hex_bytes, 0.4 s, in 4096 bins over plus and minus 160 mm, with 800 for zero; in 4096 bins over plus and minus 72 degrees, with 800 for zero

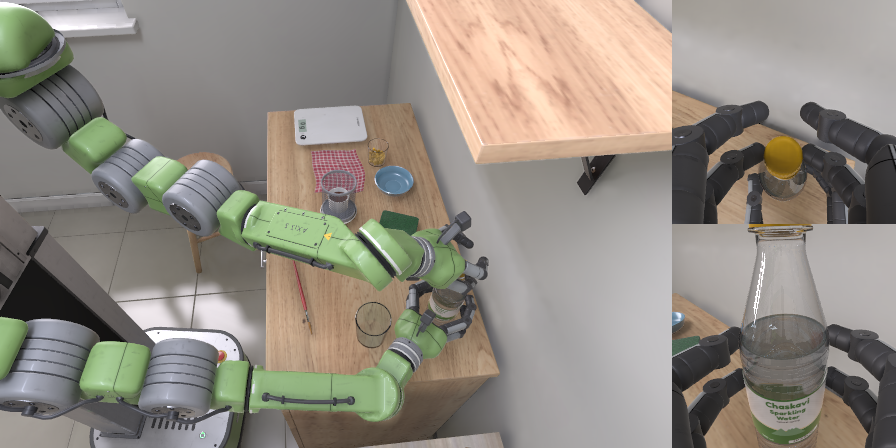R 219 732 374, 62 12 78, 78 0 -62, 56, tips 18 -35 146, 18 37 146, -18 38 146, -18 -36 147. L 227 608 378, 70 62 35, 45 0 -89, 22, tips 18 19 147, 18 -19 146, -18 -21 147, -18 22 147. Camera 852, 0 80 60, 100 0 0

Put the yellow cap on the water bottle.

800800800800800800AA48008057FE8007E88008007EA7FF8008157F37E181080F79C7FF850D2B80080080080080080080080E7F48007E47F2
